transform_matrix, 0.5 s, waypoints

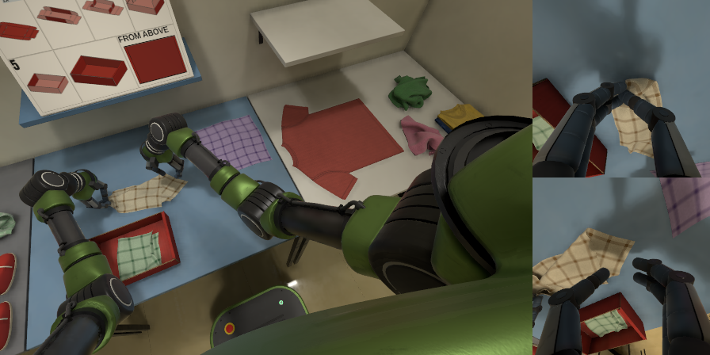R 641 90 101, -1 0 -100, -40 -91 0, 32, tips 0 -25 145, 12 24 146, -12 24 146. L 655 327 51, 0 0 -100, 88 -48 0, 0, tips 0 5 145, 12 -1 147, -12 -3 147. Base. Camera 96 -26 842, 46 -21 -86, -41 -91 0
right matrix: 0.914 -0.405 -0.006 0.641 -0.405 -0.914 0.000 0.090 -0.005 0.002 -1.000 0.101; gripper: 0.032; thumb: 0.000 -0.025 0.145; index: 0.012 0.024 0.146; middle: -0.012 0.024 0.146
left matrix: 0.481 0.877 -0.001 0.655 0.877 -0.481 0.002 0.327 0.001 -0.001 -1.000 0.051; gripper: 0.000; thumb: 0.000 0.005 0.145; index: 0.012 -0.001 0.147; middle: -0.012 -0.003 0.147
base: 0.000 0.000 0.000

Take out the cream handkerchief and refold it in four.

right matrix: 0.804 -0.595 0.000 0.623 -0.595 -0.804 0.003 0.158 -0.002 -0.002 -1.000 0.074; gripper: 0.033; thumb: 0.000 -0.027 0.146; index: 0.012 0.025 0.146; middle: -0.012 0.024 0.147
left matrix: 0.433 0.901 -0.004 0.654 0.901 -0.433 -0.001 0.324 -0.002 -0.003 -1.000 0.046; thumb: 0.000 -0.016 0.132; index: 0.012 0.017 0.137; middle: -0.012 0.016 0.137
